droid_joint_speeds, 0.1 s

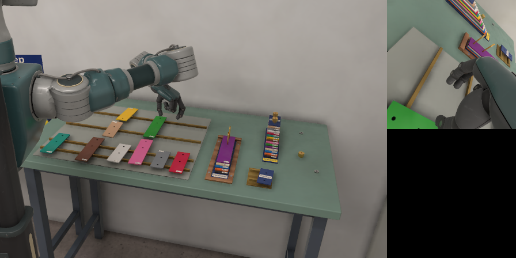R joints 99 52 -116 87 -109 99 -44, 542 -381 65, -2 0 -100, -19 -98 0, 54, tips 15 12 124, 23 81 126, 6 81 125, -10 40 66, -21 39 59. Torso joints 681. Base. Camera -862 -474 768, 88 0 -48, 2 -100 4

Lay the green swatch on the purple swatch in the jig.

[-0.17, -0.42, 0.09, -0.24, 0.11, 0.03, 0.19, 0.43, 0.000, 0.000, 0.000, 0.000, 0.000, 0.000, 0.000, 0.000, 0.000, 0.000, 0.000, 0.000, 0.000, 0.000, 0.000, 0.000, 0.000, 0.000, 0.00]
